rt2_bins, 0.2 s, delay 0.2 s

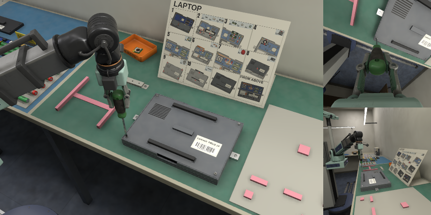R 394 -435 200, 0 0 -100, 41 -91 0, 31. Base. Camera -59 -847 820, 58 35 -74, 46 -88 -6

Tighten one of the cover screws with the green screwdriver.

0 128 129 128 128 128 109 198 128 128 128
